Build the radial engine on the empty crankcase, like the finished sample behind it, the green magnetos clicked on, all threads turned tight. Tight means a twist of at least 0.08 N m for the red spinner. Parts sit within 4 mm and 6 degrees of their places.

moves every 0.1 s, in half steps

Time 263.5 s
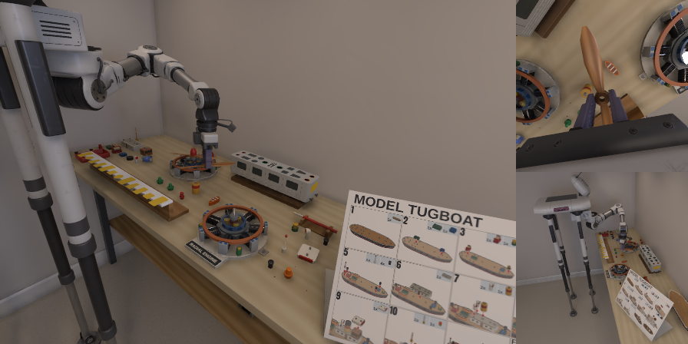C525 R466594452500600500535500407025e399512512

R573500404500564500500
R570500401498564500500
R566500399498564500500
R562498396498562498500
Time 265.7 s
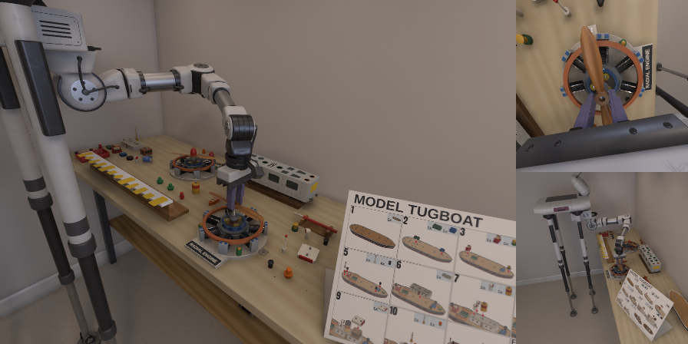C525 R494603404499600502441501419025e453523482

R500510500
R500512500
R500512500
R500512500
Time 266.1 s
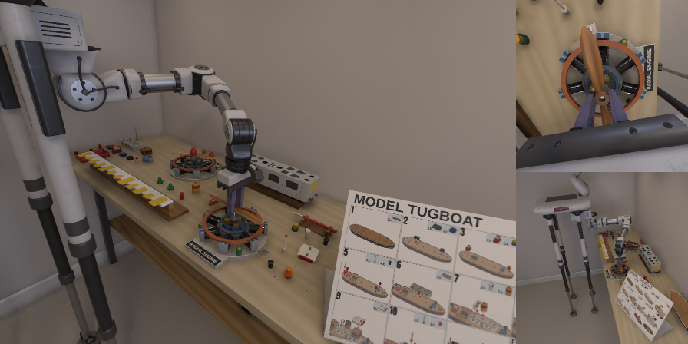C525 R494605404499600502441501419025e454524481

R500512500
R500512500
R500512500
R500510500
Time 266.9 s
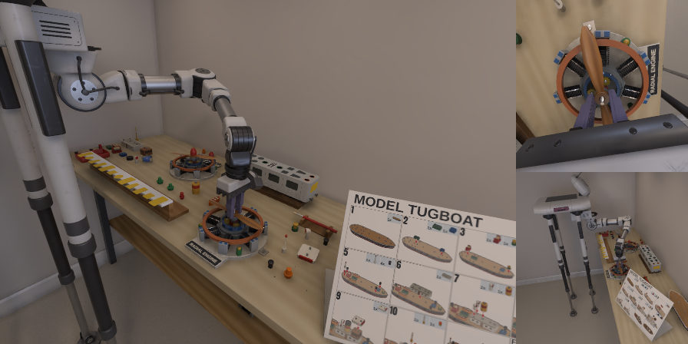C525 R494610404499600502441501419025e454527481

hold
R500502500500500500510
R500502500500500500509
hold
hold
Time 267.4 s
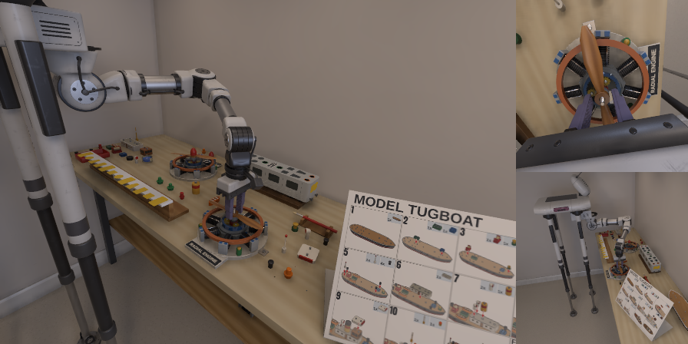C525 R494610404499600502441501419035e454527481

R500496500
R500482500
R499466504
R496448516500496500500
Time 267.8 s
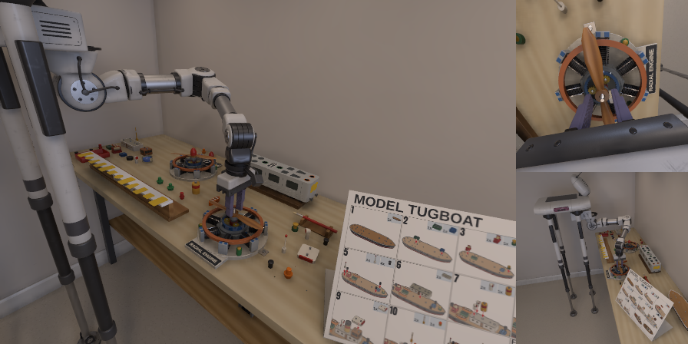C525 R494607404499600502441501419034e454525481

R490444537500490498516
R478464576498478498500
R469488609498468498500e415492582
R465498622498464498500
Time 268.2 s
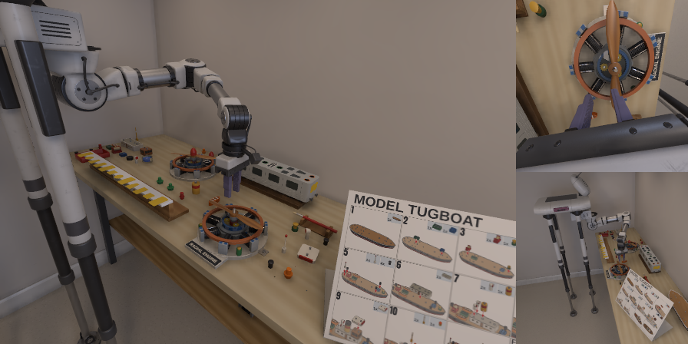C525 R490599416500600501451501413034e442520493

R465500622498464498500
R465500624498464498500
R465500624498464498500
R465502624501464496500
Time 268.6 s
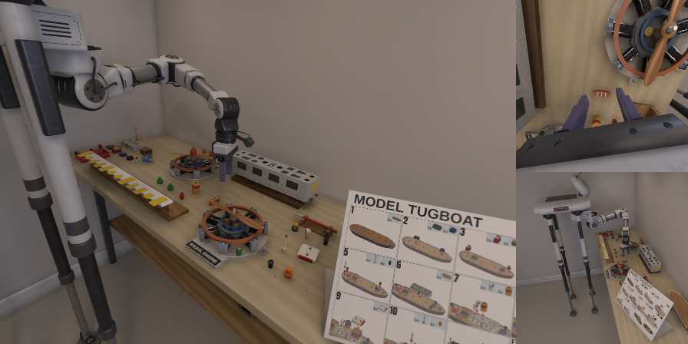C525 R482599446502600499479500402050e417518508

R465502622501464496500
R467500622501464496500
R467500624500464498500
R467500626500464498500
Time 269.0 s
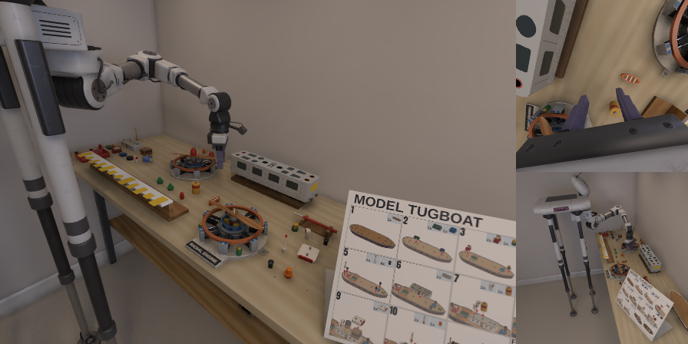C525 R474599472505600500505500400050e394517514

R465500626501464496500
R465500624501464496500
R465500624503464496500
R467500624503464496500
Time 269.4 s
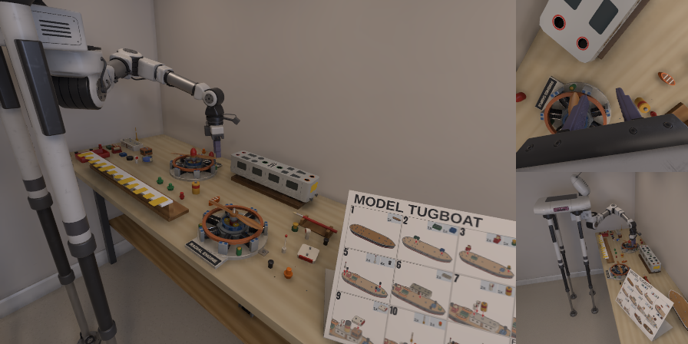C525 R466599499508600502532500405050e376517514

R467500624503466496500
R467500624500466498500
R467500626502464498500
R465500626503464496500
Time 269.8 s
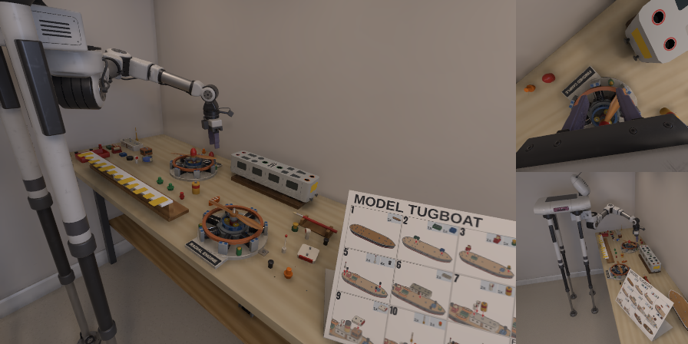C525 R459599526508600505555500417050e366518513

R465500626503464496500
R465506626503464496500
R470516617504466499500
R476540591504474499500
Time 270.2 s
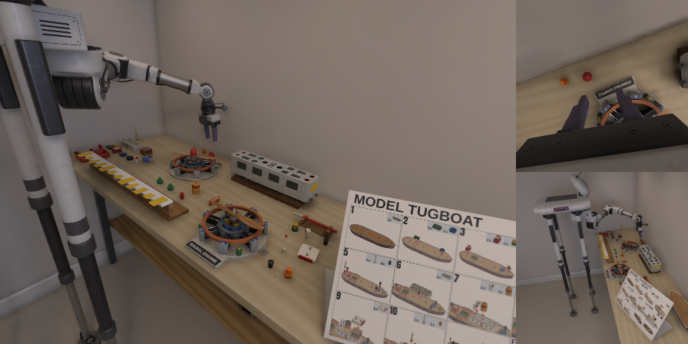C525 R451600552509599509575500434050e364521513

R485558560502482498500
R494562527
R499552508
R502534500
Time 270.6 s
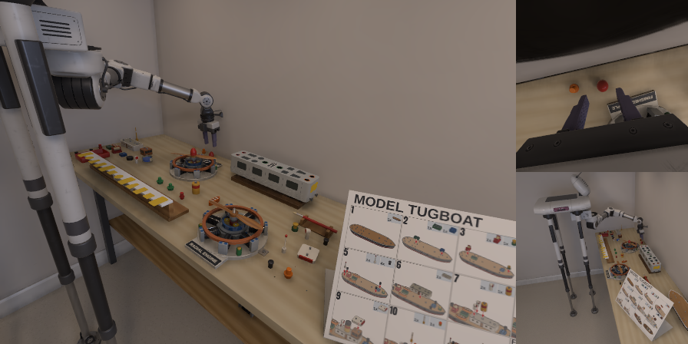C525 R448612560509599511580500440050e366528514

R500520498
R500508498
hold
R502500500
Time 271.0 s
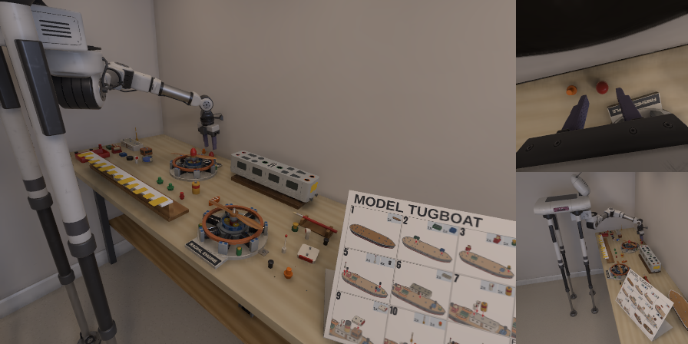C525 R448615560509599511580500440050e366530514

hold
R500500500
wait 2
R500504500
R504520503
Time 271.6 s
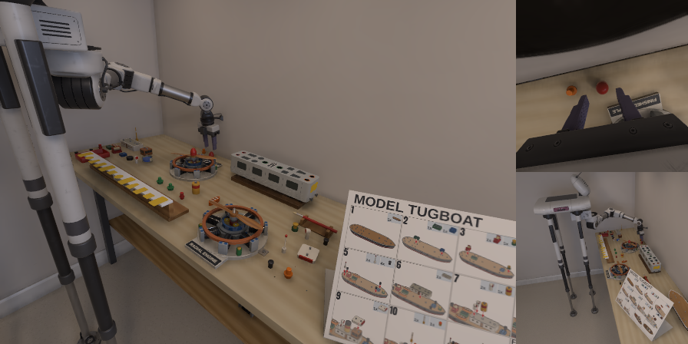C525 R448615560509599511580500440050e366530514

R505538507
R503552505
R500556502
R500540500
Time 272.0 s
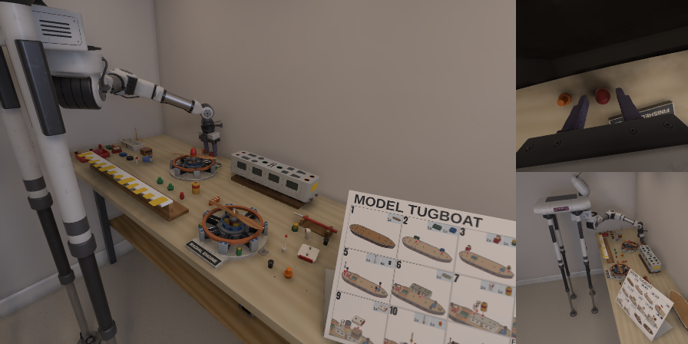C525 R449626561508599511580500440050e369535514

R500520500
R500506500
hold
R500500500500498500500
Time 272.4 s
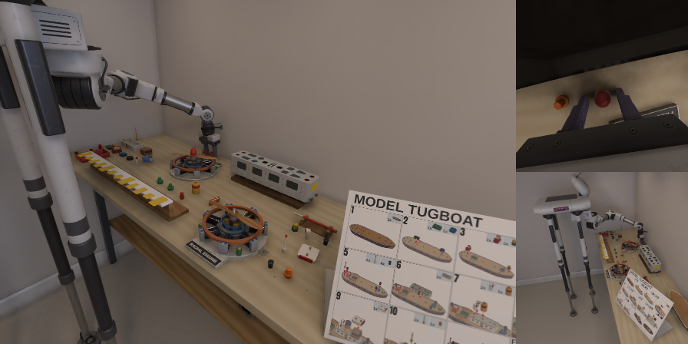C525 R449627561508599511580500440050e369537514

hold
hold
R500500500500500500468
hold
hold
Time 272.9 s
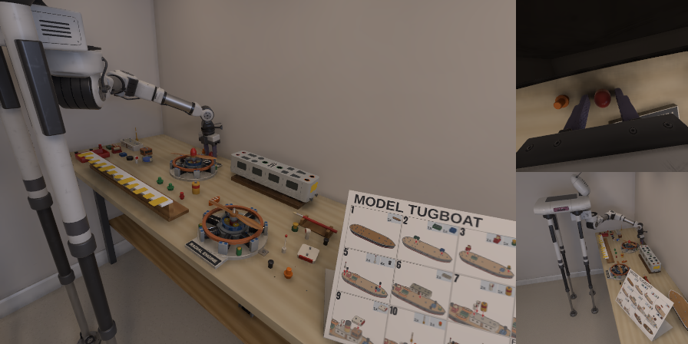C525 R449627561508599511580500440039e369537514

hold
hold
hold
R500498500
R500484500
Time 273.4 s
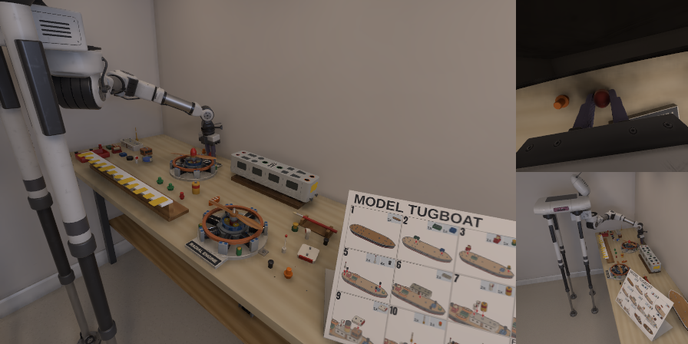C525 R449627561508599511580500440026e369537514

R500466500
R500444500
R500432498
R500440500
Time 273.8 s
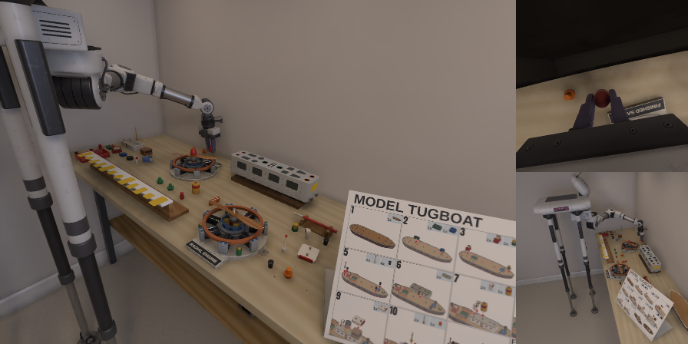C525 R449617561509599511580500440026e367531514

R498460500
R500480500
R500494500
hold
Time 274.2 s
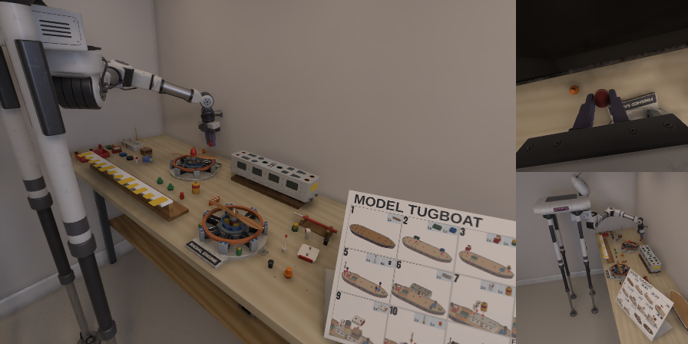C525 R449611561508599511580500440026e366528514

hold
R500486498
R501468494500498500500
R506448477500490500500
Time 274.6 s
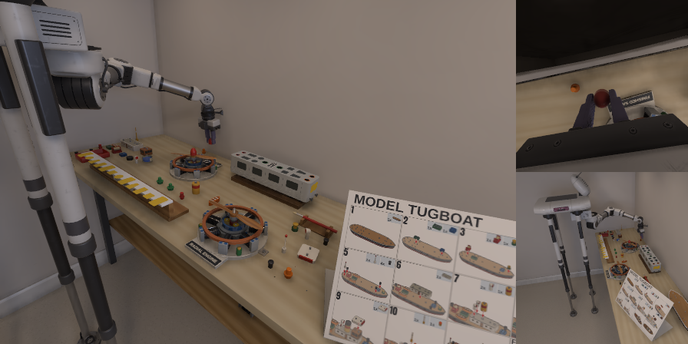C525 R449608560508599511581500441026e366526514

R513440455500478502500
R520450422500462502500e501462496
R528468393500448500500e509466497
R533486378500442500500
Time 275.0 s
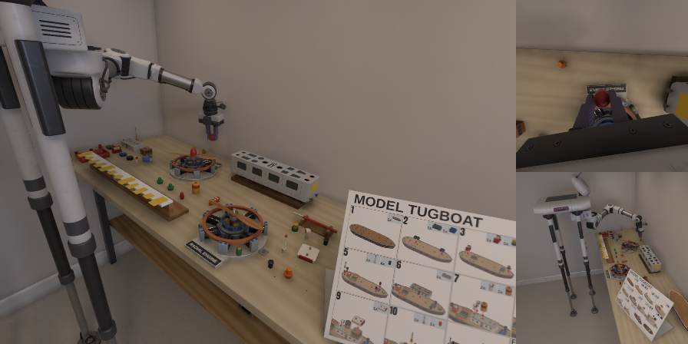C525 R455597542505599514595500469026e366518513

R533496374498440502500
R533502374498438502500
R533500376500438500500
R533500376500438500500
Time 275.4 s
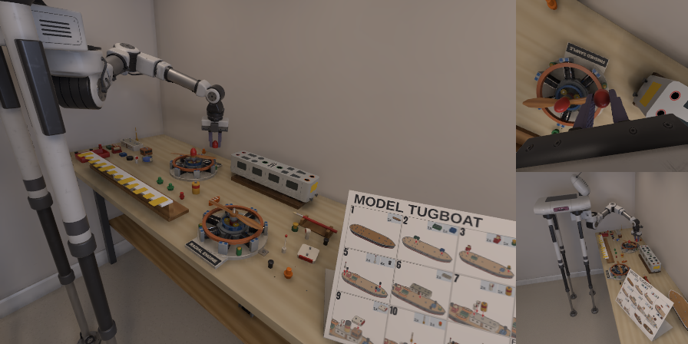C525 R462597515498599515599500513026e375512513

R533500374498438500500
R533500374498438500500
R533500374500438500500
R533500374500438502500
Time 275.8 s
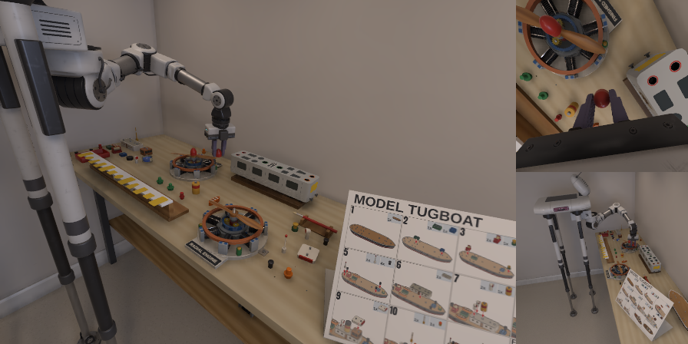C525 R469597488492599512584500555026e391511513

R533500374498438500500
R533500376498438500500
R533500376500438500500
R535500374500440500500
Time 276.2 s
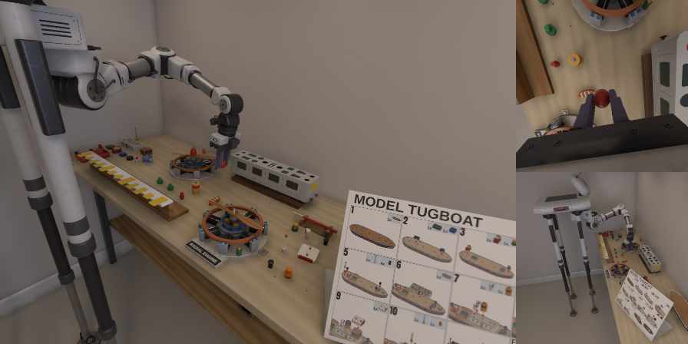C525 R477597461488599508552500586026e412512509

R536500372500440500500
R535500374500438500500
R535500374498438500500
R535498374498438500500
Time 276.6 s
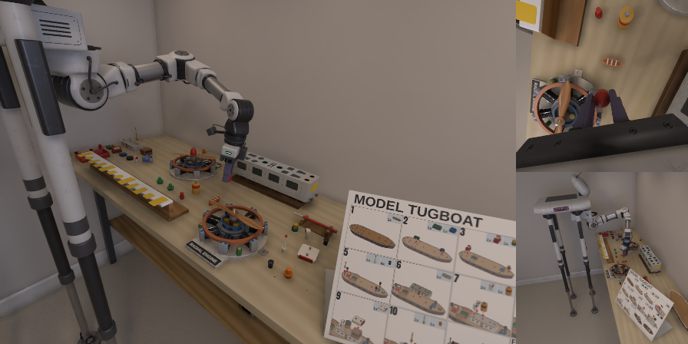C525 R484598437486599502515500599026e432514499

R535498374500440500500
R531500387500446500500
R527500405500452500500
R521500426500462500500
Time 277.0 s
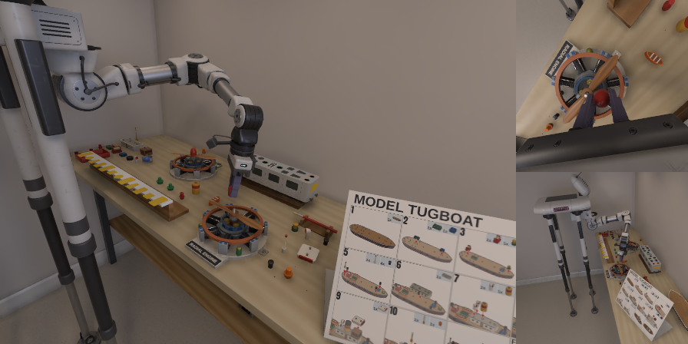C525 R491597411486599496472500596026e448516486

R516500446500474500500
R511500465498484498500
R505500479498490498500
R501500490500494500500
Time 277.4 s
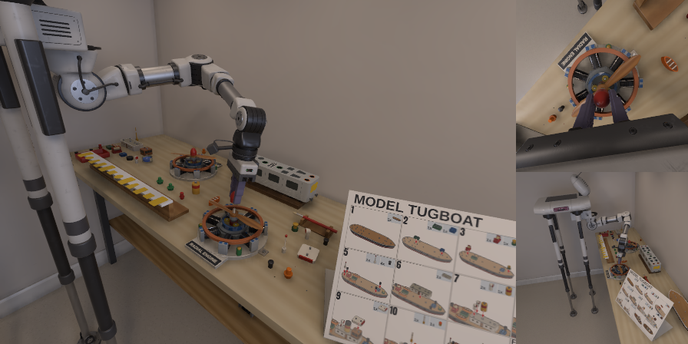C525 R493597404487599494462500592026e453516481

hold
hold
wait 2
R500502500
R500506502
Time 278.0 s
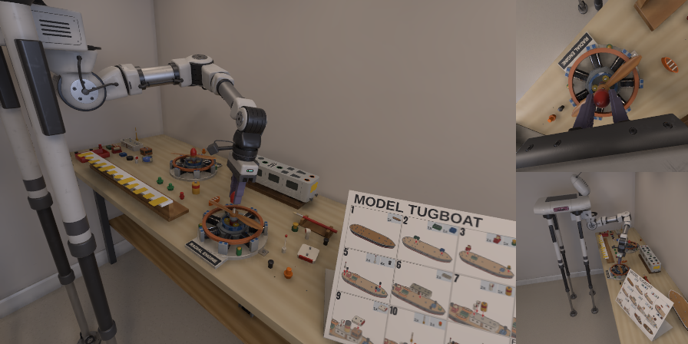C525 R493598404487599495461500592026e453516481

R500510502
R500512502
R500512500
R500512500
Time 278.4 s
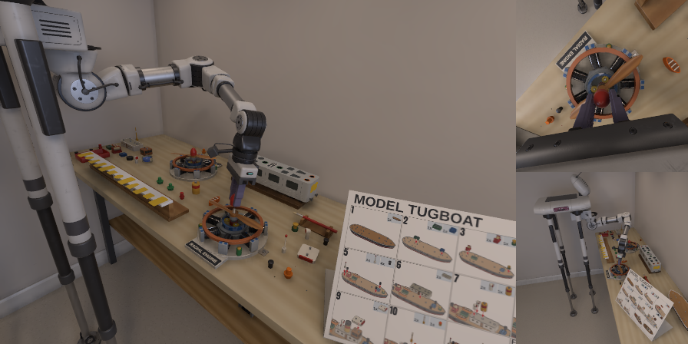C525 R493600404487599495461500592026e453517481

R502512500
R502512500
R500510500
R498510500
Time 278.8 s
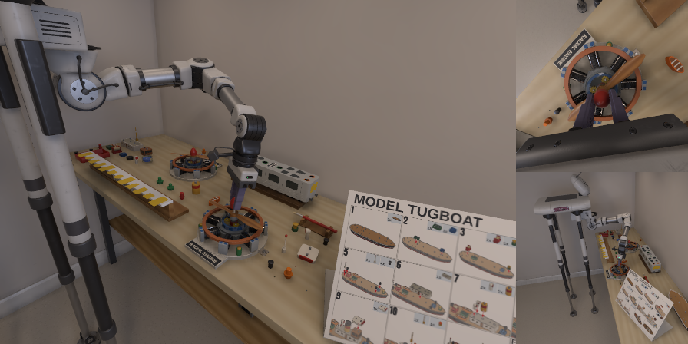C525 R494602404487599495461500592026e454518481

R498512500
R500512500
R500512500
R500512500
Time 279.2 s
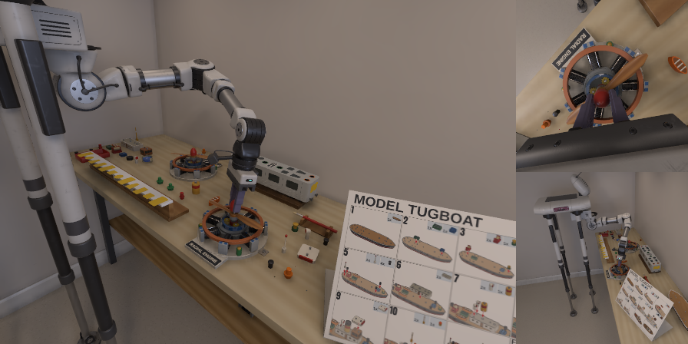C525 R493605404487599494461500592026e454520480

R500508500
hold
hold
R500502502500500500510
hold
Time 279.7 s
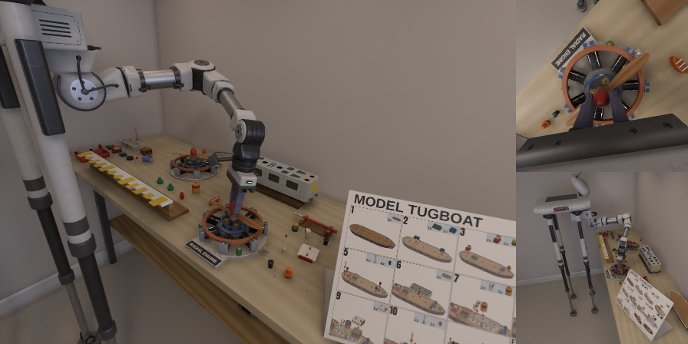C525 R493606404487599495461500592026e454520480

hold
R502502500
R500500498501500496500e497502504
R500500500507500483500e495488503
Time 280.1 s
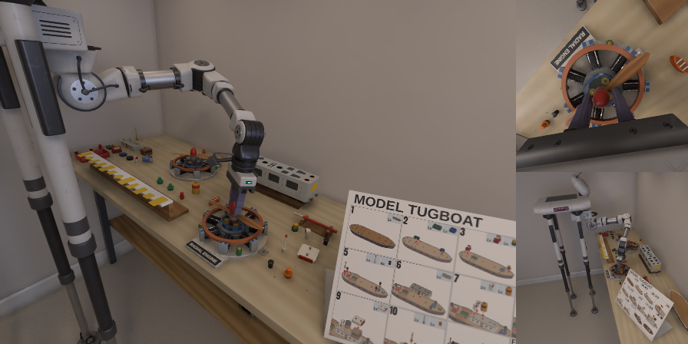C525 R493606404489599495461500592036e454521480

R500500500510500473500
R500498500507500481500
hold
hold
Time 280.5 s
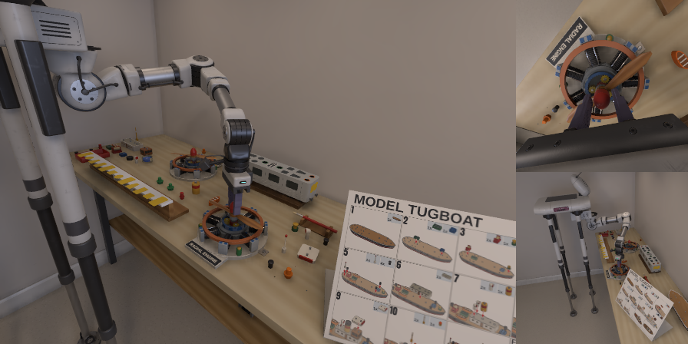C525 R493606404501600500461501592036e453517480

R502502500502500500482
R500500500
R500500500500500500500
hold
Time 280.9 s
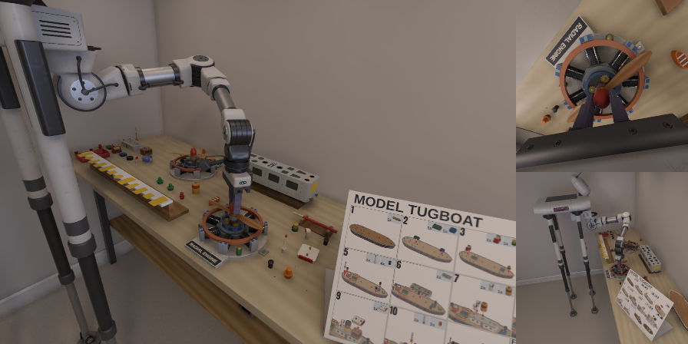C525 R494606404501600500461500592026e454517480

hold
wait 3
R500502500500546500504
R500502500500590500500
R500502500500608500500
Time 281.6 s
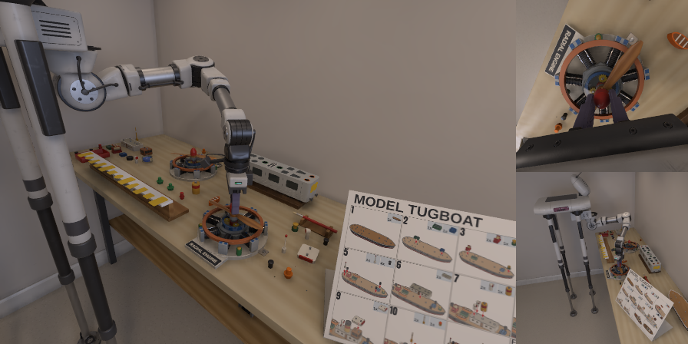C525 R494606404500600500491500600026e454517480

R500502500500610500500
R500502502500612500500
R500502502498612500500
R500502502498612500500
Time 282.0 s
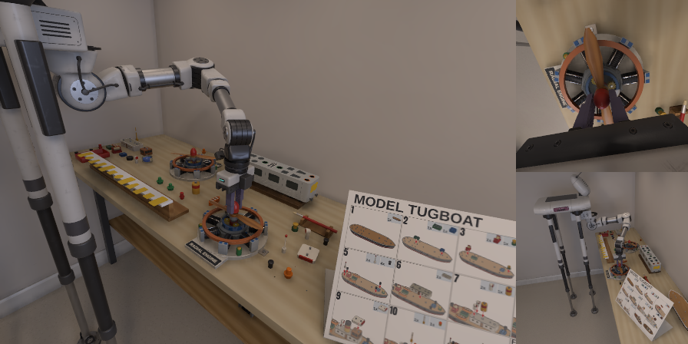C525 R494606404500600500566500575026e453519481

R500502500500610500500
R500502500500610500500
R500502502500612500500
R500502502500612498500
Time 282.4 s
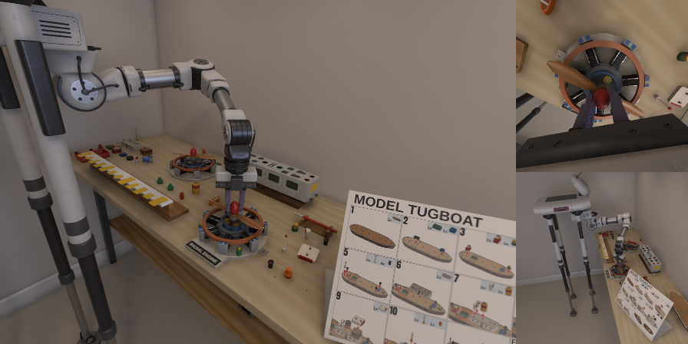C525 R493606404500600500600500503026e453520481

R500502502500610498500
R500502502500610500500
R500502502500610500500
R500502502500610500500
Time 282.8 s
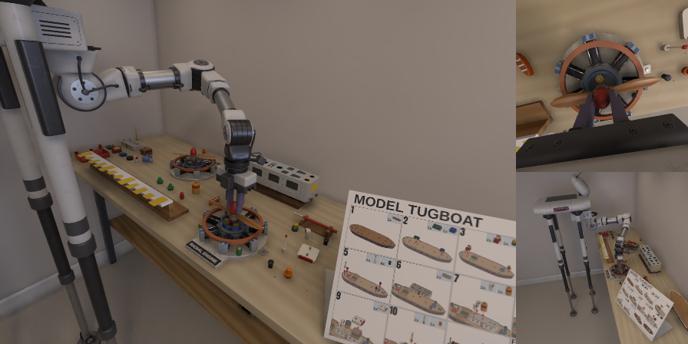C525 R493606404500600500578500438026e453520481

R500502502500612500500
R502502500498612498500
R502502500498610498500
R502502500500610498500
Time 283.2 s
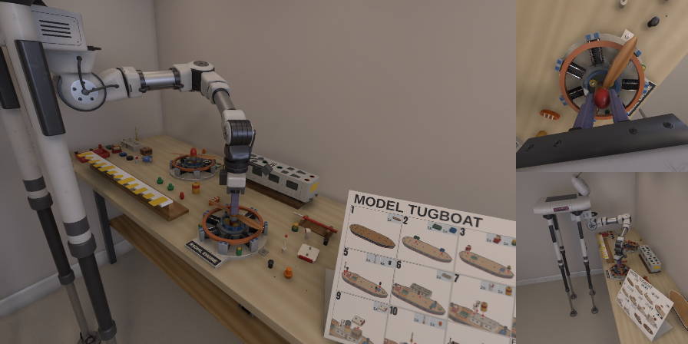C525 R493606404500600500508500400026e453521481

R500502502500610500500
R500502502500610500500
R500502502500604500510
R500500500500566500500
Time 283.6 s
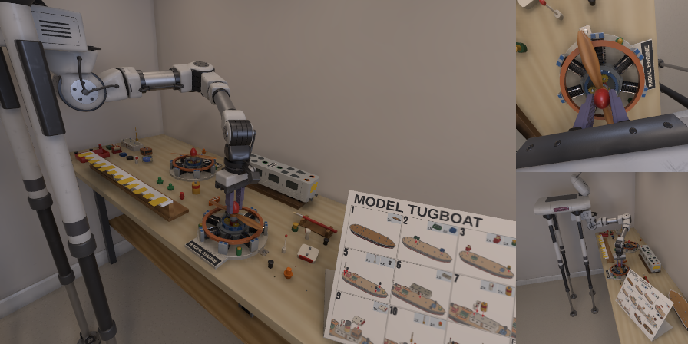C525 R493606404500600500428500431026e453522481

R500500500500524500500
hold
R500500500
R500500500500500500500
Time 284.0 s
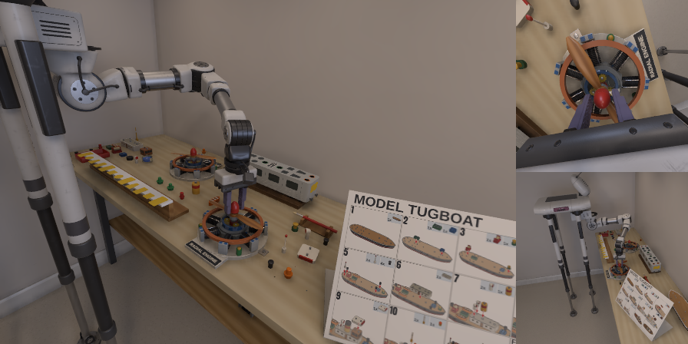C525 R493606404500600500421500439036e453522481

R500500500500492500500
R500500500500452500500
R500500500500408500500
R500500500500384500500
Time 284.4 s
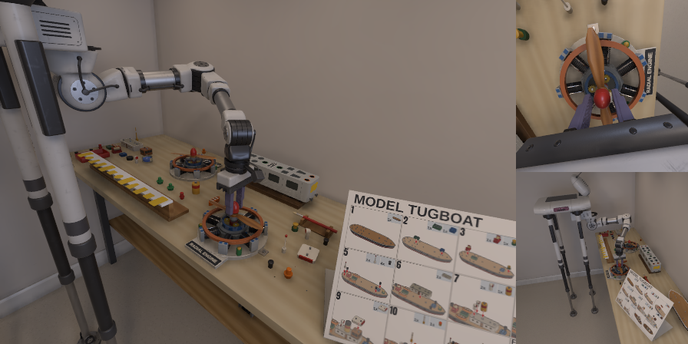C525 R493606404500600500455500411036e453521481

R500500500500380500500
R500500500500380500500
R500500500500380502500
R500500500500380502500
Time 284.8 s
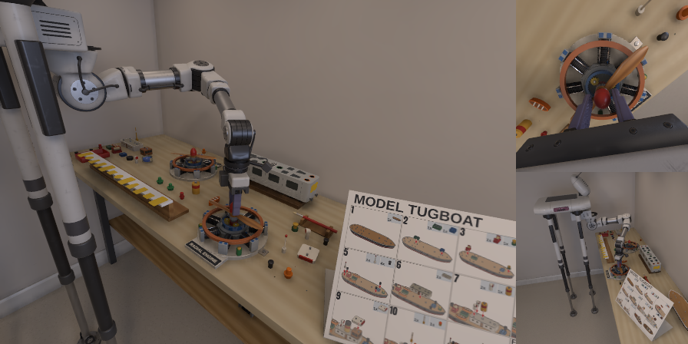C525 R493606404500600500540500408036e453521481

R502500500500380500500
R500500500500380500500
R500500500500380500500
R500500500500380500500
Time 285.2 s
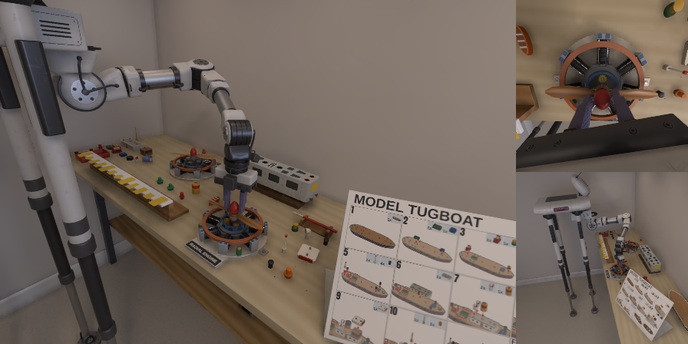C525 R494606404501600500596499473036e453520481

R500500500500380500500
R500500500500380502500
R500500500500380502500
R500500500500380500500
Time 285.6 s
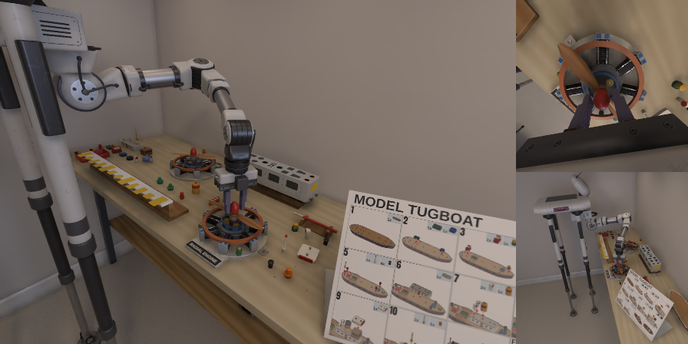C525 R494606404500600500582500557036e453519481

R500500500500380500500
R500500500500380500500
R500500500500380500500
R500500498500380500500
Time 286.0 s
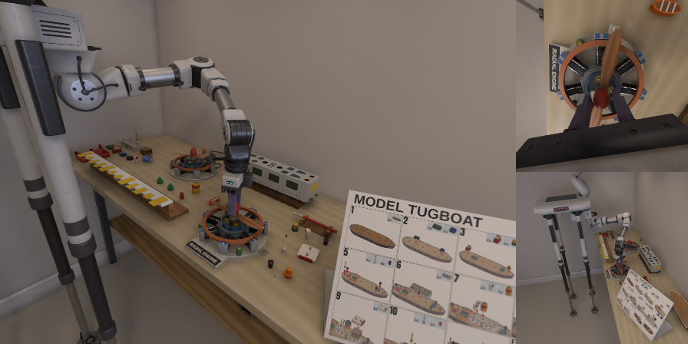C525 R494606404501600500509500600036e453518480

R500500500500380502500
R500500500500380502500
R500502500500380500500
R500500500500380500500
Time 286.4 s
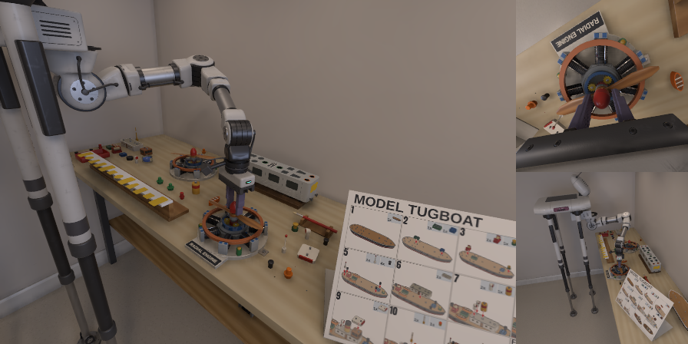C525 R494606404501600500437500578036e454517480

R500500500500380500500
R500500500500380502500
R500500500500388502484
R500500500500428500500
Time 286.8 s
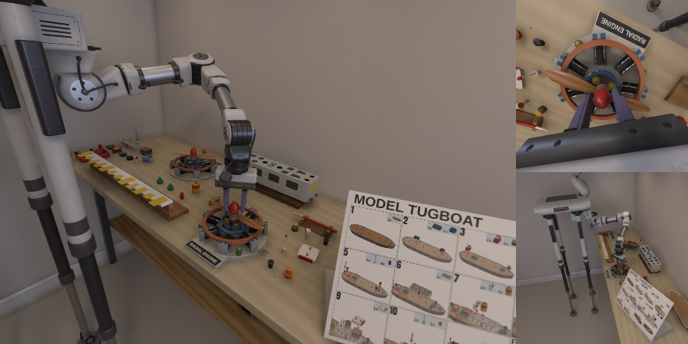C525 R494606404500600500400500496036e454515479

hold
R498500500502496500500
R500500500
hold
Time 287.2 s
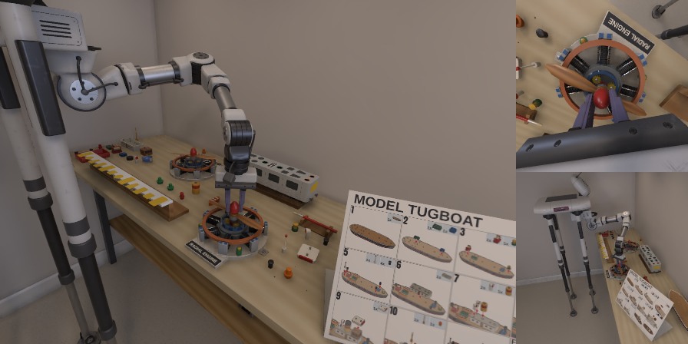C525 R494606404500600501400500491027e454515479

hold
R500500500500500500493
R500500500500500500504
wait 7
R500500500500548500500
R500500500500598500500
R500500500500618500500
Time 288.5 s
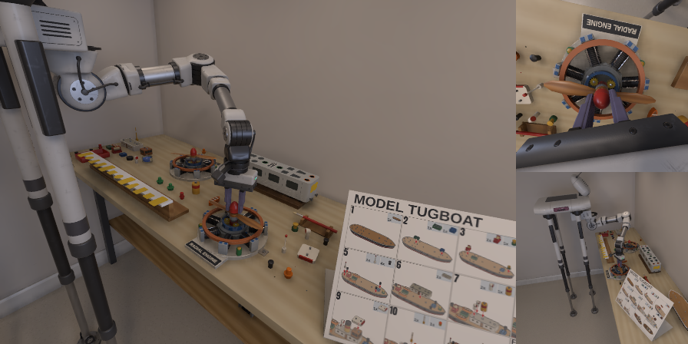C525 R494606404500600501406500535026e454515479

R500500500500620500500
R500500500500620500500
R500500500500620500500
R500500500500620500500
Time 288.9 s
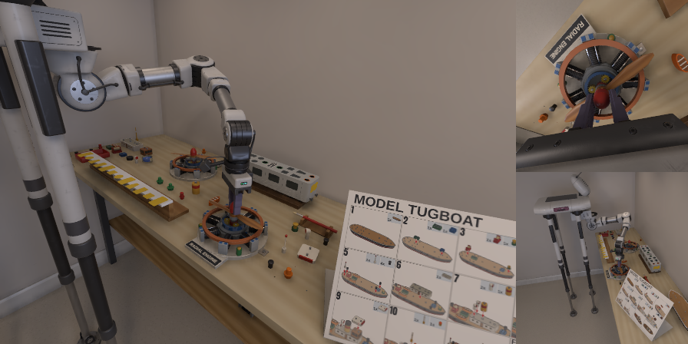C525 R494606404501600501467500594026e454517480

R500500500498620500500
R500500500498620500500
R500500500500620500500
R500500502500620500500
